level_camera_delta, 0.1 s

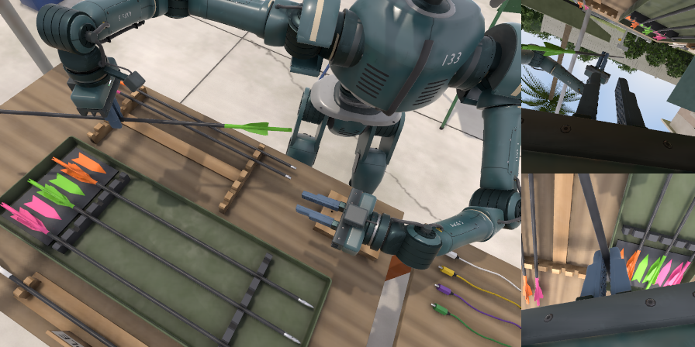R -267 505 405, 1 100 0, -2 0 -100, 7. L 134 512 229, -88 19 44, -42 17 -89, 20. Base. Camera 1517, 8 87 49, 100 -9 0

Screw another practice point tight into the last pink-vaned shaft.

R508505482500464500493 L526517500528488463501 B500500500
